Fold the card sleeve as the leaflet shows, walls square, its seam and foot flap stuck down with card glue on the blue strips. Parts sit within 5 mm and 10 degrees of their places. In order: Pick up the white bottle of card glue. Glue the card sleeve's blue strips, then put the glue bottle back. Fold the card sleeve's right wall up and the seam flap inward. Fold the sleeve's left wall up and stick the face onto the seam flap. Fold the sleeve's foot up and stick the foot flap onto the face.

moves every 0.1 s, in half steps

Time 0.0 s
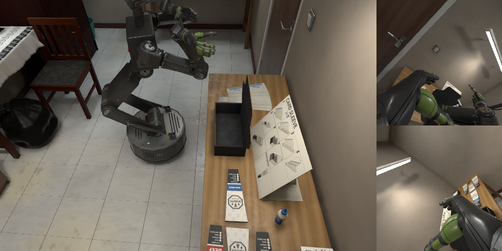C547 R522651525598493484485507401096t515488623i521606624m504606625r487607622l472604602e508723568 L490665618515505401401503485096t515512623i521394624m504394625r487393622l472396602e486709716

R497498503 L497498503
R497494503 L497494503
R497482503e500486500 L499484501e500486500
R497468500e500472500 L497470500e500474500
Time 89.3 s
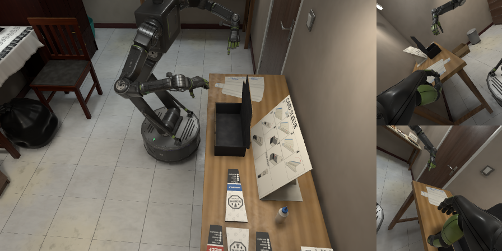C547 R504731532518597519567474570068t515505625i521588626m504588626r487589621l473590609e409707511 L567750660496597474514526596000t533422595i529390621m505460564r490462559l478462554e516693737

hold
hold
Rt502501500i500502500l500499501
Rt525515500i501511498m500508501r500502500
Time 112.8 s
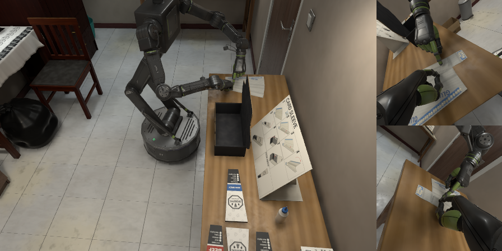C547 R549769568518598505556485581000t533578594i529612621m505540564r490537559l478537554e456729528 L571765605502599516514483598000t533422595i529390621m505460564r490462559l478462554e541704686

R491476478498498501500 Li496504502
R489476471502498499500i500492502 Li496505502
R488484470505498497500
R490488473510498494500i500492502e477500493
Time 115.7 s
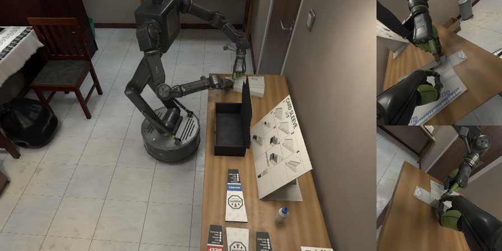C547 R550767568519598506556484582000t533578594i529612620m505540564r490537559l478537554e457729528 L571765605502599516514484598000t533422595i529390622m505460564r490462559l478462554e541704686

hold
Ri500496502
Ri500495502
hold
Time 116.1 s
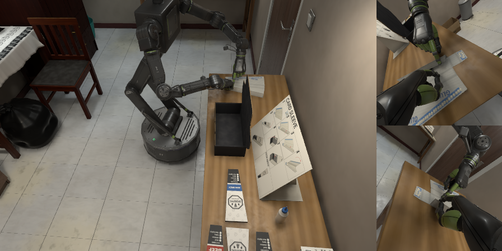C547 R550767568519598506556484582000t533578594i529611621m505540564r490537559l478537554e457729528 L571765605502599516514484598000t533422595i529390622m505460564r490462559l478462554e541704686

Li497504501
hold
Ri500496502
hold
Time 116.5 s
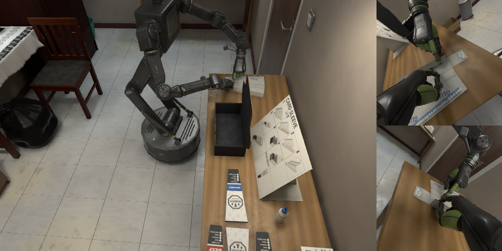C547 R550767568519598506556484582000t533578594i529610621m505540564r490537559l478537554e457729528 L571765605502599516514484598000t533422595i529390621m505460564r490462559l478462554e541704686

hold
R500488500502500499500
R499476503i501497501
R501466502498500501500 Li496505502
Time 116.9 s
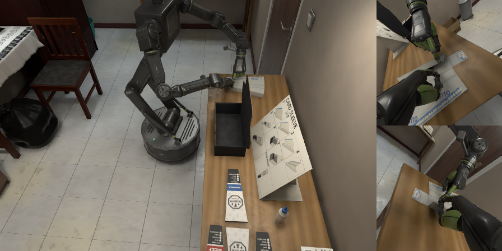C547 R549764568519598507556483581000t533578594i529608622m505540564r490537559l478537554e457729528 L571765605502599516514484598000t533422595i529390621m505460564r490462559l478462554e541704686

R500462500493500504500 L499516506
R501462497491498508500i500500499 L496502498
R502464499491496513500i499502499 L496486490
R499470510494510513500 L497474492e512478490
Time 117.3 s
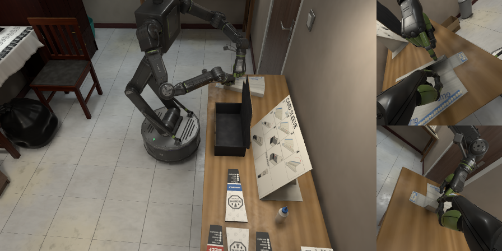C547 R550757567512599501556492582000t533578594i529608622m505540564r490537559l478537554e461726526 L571764603502598519513481597000t533422595i525394623m505460564r490462559l478462554e542703685

R492476524498528508500 L498466504i501499500
R485476536500544507500i500501500 L497474537497500499500i503496499
R482474542502554511500 L496484569491500501500
R484478546502558511500 L498498598487498501500
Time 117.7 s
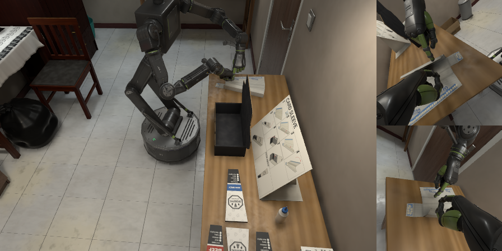C547 R547752575505600498581497559000t533578594i529610622m505540564r490537559l478537554e461728529 L571759613503599516513484598000t533422595i528391622m505460564r490462559l478462554e542700693

R486488545500558512500 L501506606485500502500i501499499
R486498545501560513500 L500508594488500503500
R483506541502560511500 L499504569489500502500
R482512539502558511500 L498502539
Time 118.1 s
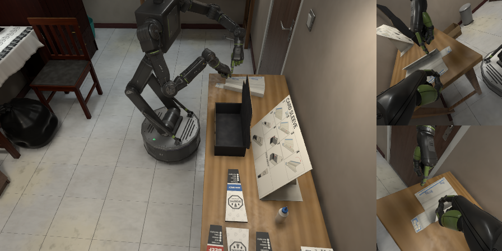C547 R543753584496600499598504518000t533578594i529610622m505540564r490537559l478537554e462735542 L571761631501600507513493599000t533422595i529390621m505460564r490462559l478462554e534701712

R484514538500556512500e513520562
R485514533499550510500e521508541
R489510524500538507500e520500520
R494504513500522504500e514498508
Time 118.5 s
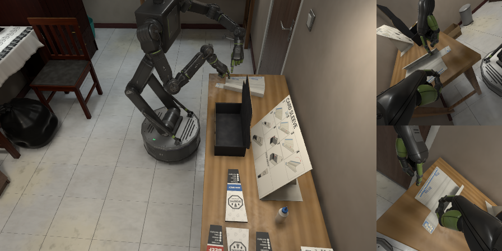C547 R541756591490599502598510485000t533578594i529610622m505540564r490537559l478537554e466737551 L571761631501600507513493599000t533422595i529390621m505460564r490462559l478462554e534701713

hold
hold
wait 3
R498500497 L496498498
hold
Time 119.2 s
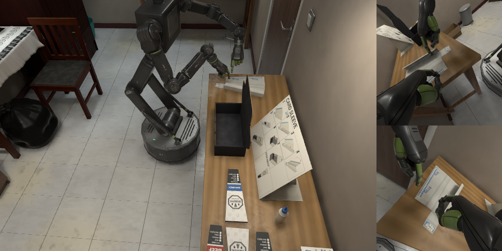C547 R541756591489599502598511484000t533578594i529610622m505540564r490537559l478537554e466737551 L571761631501600507513493599000t533422595i529390621m505460564r490462559l478462554e534701713

hold
hold
R504512502500500504500e512494493 L500506493506500498500
R508526505502500511500e522486486 L501516487511500498500
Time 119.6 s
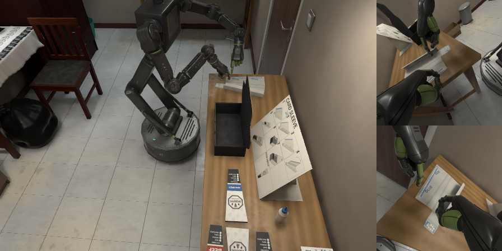C547 R541758591487599502598513484000t533578594i529610622m505540564r490537559l478537554e467737551 L571763630502600509513490599000t533422595i529390621m505460564r490462559l478462554e534701712

R507532503503500512500e522484482 L500518488511502498500
R502532499504500510500e516486480 L498514494
R499524498502500506500e509492487 L499512498503500501500
R497514499500500504500e503496498 L497512499
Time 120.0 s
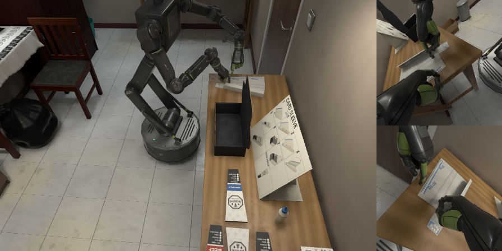C547 R542764591480598503597520484000t533578594i529610622m505540564r490537559l478537554e471734547 L572766630501599514513486598000t533422595i529390621m505460564r490462559l478462554e536702708

R494516502e496502500
R491520501 L496504500502500499500
R490518499
hold
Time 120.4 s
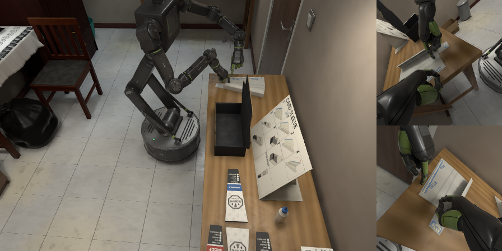C547 R541766592482598504597518484000t533578594i528612621m505540564r490537559l478537554e469734547 L571766630502599513513487598000t533422595i528390621m505460564r490462559l478462554e535702708

R496514498
Ri501498500
Li501500501
R494516499i502498500 L496500498
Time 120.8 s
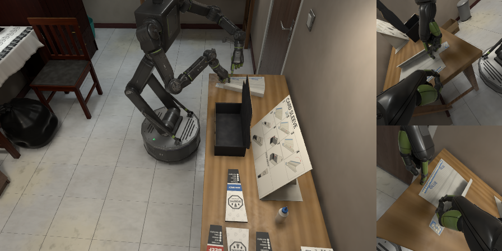C547 R542766592483598504597517484000t533578594i528611620m505540564r490537559l478537554e469735547 L571766630502599513513487598000t533422595i528390622m505460564r490462559l478462554e535702708

R494518499 L497498495
R492518498i502497501 L495498489i501500500
R492518498 L495498484i501501500
L497498483
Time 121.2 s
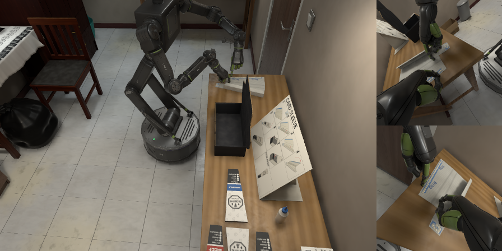C547 R542766592484599504597516483000t533578594i529611620m505540564r490537559l478537554e469735547 L571766627502599514513486598000t533422595i529393623m505460564r490462559l478462554e536702707

L497498483i500498499
Ri501497502 L497500488i500497499
Li500492497
Ri502496502 Li501490496
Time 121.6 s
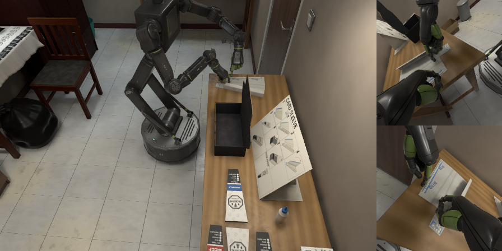C547 R542766592484599504597516483000t533578594i528611621m505540564r490537559l478537554e468735547 L570766626502599514513486598000t533422595i529397624m505460564r490462559l478462554e536703706

Ri502497502 Li501489496
Ri502496502 Li501489496
L498496497i500490497
L499490498i500489496
L500482496i501489496
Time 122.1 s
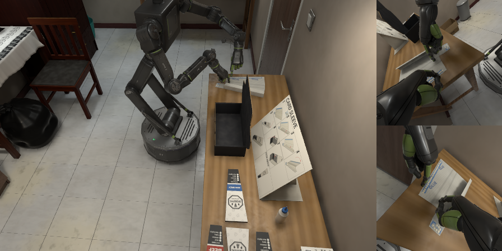C547 R542766592484599504597516483000t533578594i528610622m505540564r490537559l478537554e468735547 L570765627502599514513486598000t533422595i528395623m505460564r490462559l478462554e536702706

Ri503497501 L500476493i501489495e507486503
L499472491i502487495
L500474493497500499500i502487494
L503490505489500502500
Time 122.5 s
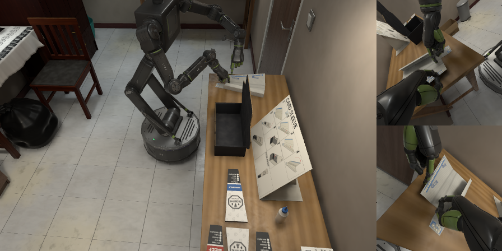C547 R542766592484599504597516483000t533578594i529610622m505540564r490537559l478537554e468735547 L570761626502599514513486598000t533422595i529392622m505460564r490462559l478462554e537700707

L503510517479500504500i501488495
L504530521473500503500
Ri502497500 L503540517473498503500i501492496
L503538508473498503500i501495497
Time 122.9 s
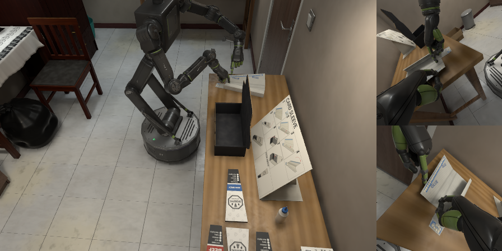C547 R542766592484599504597516483000t533578594i529611621m505540564r490537559l478537554e468735547 L571766630500600497514503599000t533422595i529384619m505460564r490462559l478462554e532704712

L500532500478498502500
Ri502496501 L501518497487500501500i500499500
Li499500500
Li500500501
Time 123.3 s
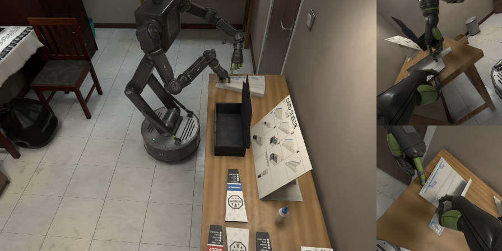C547 R542766592484599503597516483000t533578594i529611620m505540564r490537559l478537554e468735547 L571771630498599486513514598000t533422595i530385619m505460564r490462559l478462554e529708713

Ri502497502 L500498496i500499500
Li499500500
Ri502496502 Li499498499
Ri502495502 L500500500i499499499
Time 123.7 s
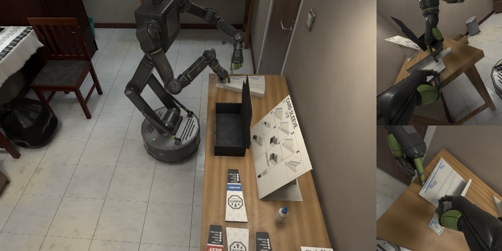C547 R542766592484599504597516483000t533578594i529611621m505540564r490537559l478537554e468735547 L571770629498599486513514598000t533422595i529387620m505460564r490462559l478462554e529708713

L502498503i499500500
Ri501494502 L503498508i499501500
Li500503501
L501500502i500504501
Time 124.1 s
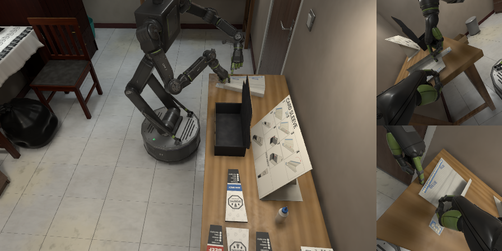C547 R542766591484599504597516483000t533578594i529611621m505540564r490537559l478537554e468735547 L571770631498599486513514598000t533422595i528388620m505460564r490462559l478462554e529708713

Ri501494502 L501500497
L498498494
L496498490
L497500488
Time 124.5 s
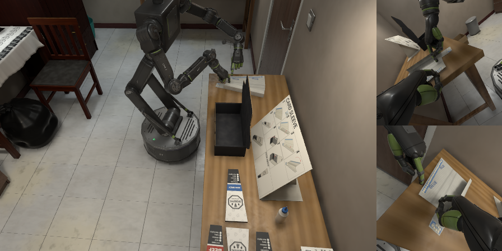C547 R542766592484599504597516483000t533578594i529610621m505540564r490537559l478537554e469735547 L571770630498599486513514598000t533422595i528390621m505460564r490462559l478462554e529708713

L497500488498500501500
L497498488496500500500i500501501
Ri501494502 L496494490
L496490490
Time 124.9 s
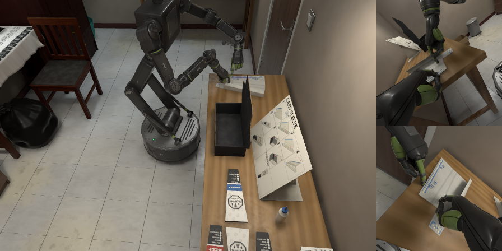C547 R542766592484599504597516483000t533578594i529610621m505540564r490537559l478537554e469735547 L571770628498599484513516598000t533422595i528394623m505460564r490462559l478462554e529709712

L496490490498500501500i501496499
Ri501493503 L496492490496500500500
L496494490496500500500
L496494490496500500500i502490497
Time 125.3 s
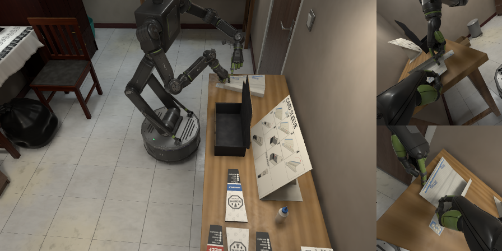C547 R542766592484599504597516483000t533578594i529610622m505540564r490537559l478537554e469735547 L571769627498598482513518597000t533422595i528397624m505460564r490462559l478462554e529709712

Ri501494502 Li502489496
Li502487495
Ri502495502
Li502487495
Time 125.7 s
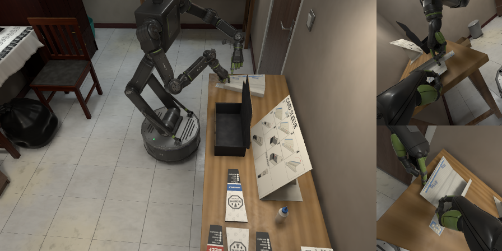C547 R542766592484599503597516483000t533578594i528610622m505540564r490537559l478537554e469735547 L571768627498598481513519597000t533422595i528396624m505460564r490462559l478462554e529709712

Ri502495501 Li502486494
Ri502493501 Li502488495
Ri502494501 L497498492i502487495
L498490494i503486494
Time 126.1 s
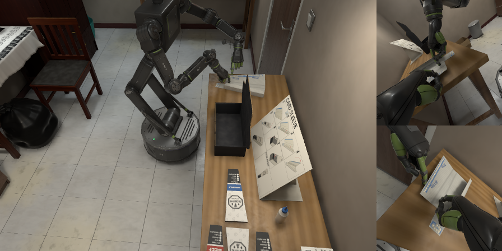C547 R542766592484599503597516483000t533578594i528610621m505540564r490537559l478537554e468735547 L571768627498598481513520597000t533422595i528395623m505460564r490462559l478462554e529709712

Ri502493502 L498482494i503485494
L497480492i503486493
Ri502492503 L496482490i502489495
L496482490500500500500i501493496
